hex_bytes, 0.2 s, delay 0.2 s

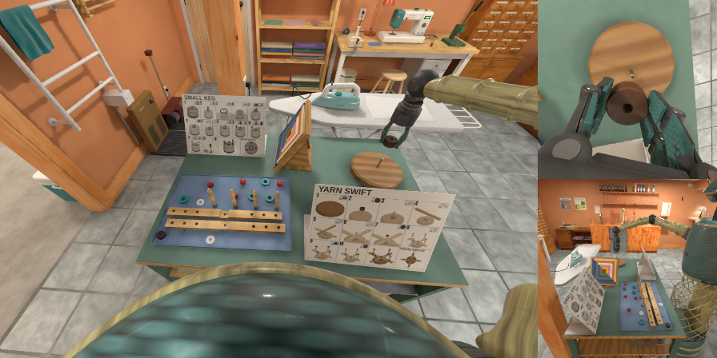R 514 547 673, 0 100 -1, 80 -1 -59, 49. Base. Head 3 50. Camera 1564, 0 77 64, 100 0 0

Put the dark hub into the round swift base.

817807901800800800A43800800800800800
